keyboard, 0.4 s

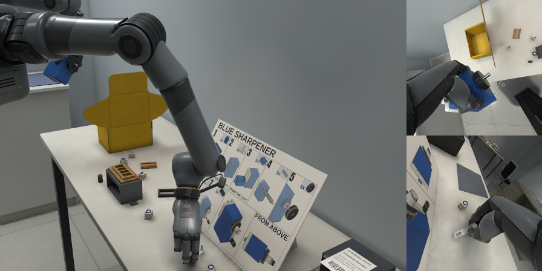R -12 639 791, -1 100 0, -2 0 -100, 9, tips 16 32 123, 24 56 125, 6 59 124, -13 40 60. L -493 305 1400, -41 77 -49, -39 -63 -67, 51, tips 17 -15 124, 27 -82 125, 6 -83 125, -16 -83 121. Base. Camera 661, 1 37 93, 100 -3 0

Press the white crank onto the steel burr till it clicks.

R> a3 r27 w5 i1 e1 x9 thumb 0 2 -1 index 0 -1 0 middle 0 -1 -1 ring 0 1 -2 L> d2 f1 s2 i3 e1 j5 x14
